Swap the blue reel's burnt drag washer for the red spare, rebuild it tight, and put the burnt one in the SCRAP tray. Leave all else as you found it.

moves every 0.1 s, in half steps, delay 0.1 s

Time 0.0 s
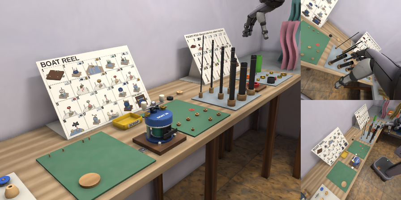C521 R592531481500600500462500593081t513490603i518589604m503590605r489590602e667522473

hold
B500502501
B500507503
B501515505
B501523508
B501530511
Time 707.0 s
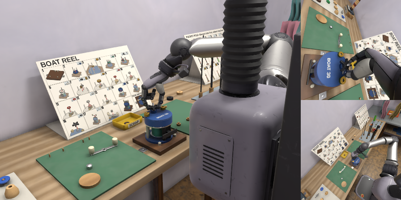C521 R499578446500600500400500507013t511521604i513557605m506536562r491534555e597537448

R502498495501578502500
R500498496501574502500t503500500
R500498496501552502500
Rt504500500
R499498498502510499500
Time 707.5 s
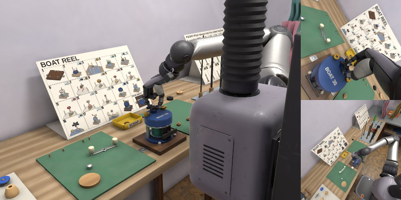C521 R500578445500600500415500553013t510522604i513557605m506536562r491534555e595531447

Rt505500500
hold
R498498496500500500500
hold
Rt505500501
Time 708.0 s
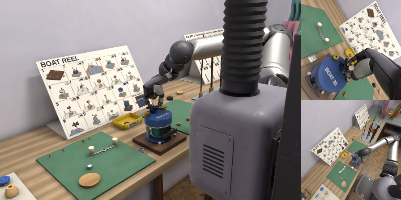C521 R500578445500600500417500555013t512521604i513557605m506536562r491534555e594530447

R498500496500504500500
R499500494500514500500
R501500493499526498500
R501498493499532498500
R499498494500530500500
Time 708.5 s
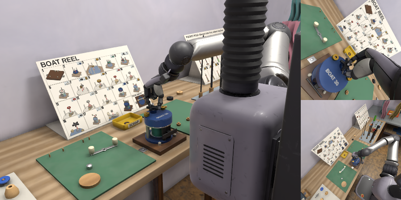C521 R500578445500600500422500563012t513522605i513557605m506536562r491534555e593529447

R498498496502520499500t504499500
hold
hold
hold
R500500496500512500500
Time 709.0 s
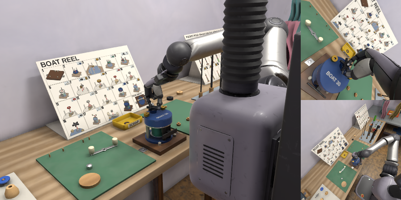C521 R500578445500600500430500571013t513522605i513557605m506536562r491534555e590525446

R500500496500524500500
R500498496500532500500
R499498494500532500500
R500498496500522500500
R498498496500512500500t504499499i500499500
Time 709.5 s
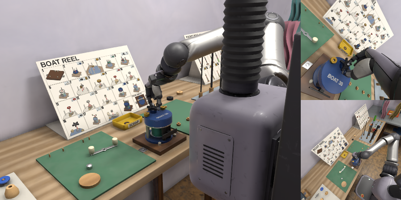C521 R500578445500600500443500582013t513522605i513558605m506536562r491534555e587522446

hold
hold
hold
R498500496500514500500
R497500495499530498500e470480497
R499498494499540498500t504500501
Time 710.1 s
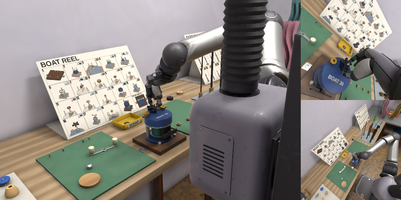C521 R501578445500600500448500585014t513521604i513558605m506536562r491534555e585520445

R499498494502540499500
R498498496502530499500
Rt504500501
Ri500498500
hold
